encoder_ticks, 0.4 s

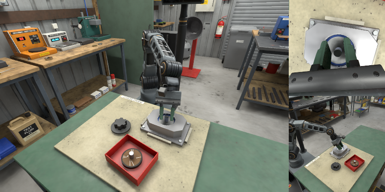R joints -41 6 99 -17 44 -149, 461 300 78, 52 18 -84, 33 -94 0, 29. Torso joints 292. Base. Camera 873 452 454, -72 -44 -54, -51 86 -3
1580,2120,3180,1855,2552,353,29,292,0,0,2048

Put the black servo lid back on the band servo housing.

1580,2118,3172,1857,2561,350,36,292,0,0,2048
